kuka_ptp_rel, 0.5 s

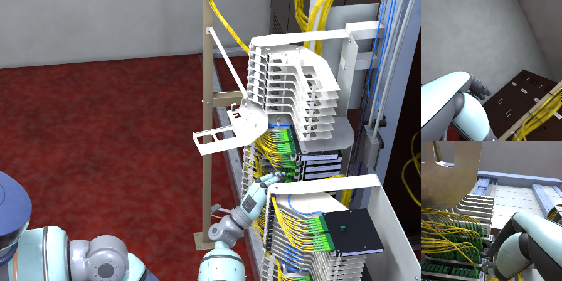R joints -28 38 38 116 -78 -58 110, 335 -703 995, 46 -88 3, -18 -6 98, 2, tips 15 34 124, 16 60 125, 6 44 74, -10 40 66. L joints 41 35 -10 131 -127 49 -83, 513 113 1167, 21 -98 5, -96 -22 -20, 96, tips 15 12 123, 21 -106 124, 4 -106 125, -13 -107 122. Torso joints 274. Camera -992 -296 2306, 75 -12 -65, -15 -99 1

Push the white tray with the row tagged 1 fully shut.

R: PTP_REL {A1 0.20, A2 3.01, A3 4.87, A4 4.15, A5 9.06, A6 1.72, A7 -8.88}
R: GRIP(0.0)
R: SET_thumb({thumb_x 0.1, thumb_y 4.7, thumb_z 0.1})
R: SET_index({index_x 0.4, index_y -5.8, index_z 0.2})
L: PTP_REL {A1 -0.07, A2 0.00, A3 -0.01, A4 -0.01, A5 -0.01, A6 -0.05, A7 -0.04}
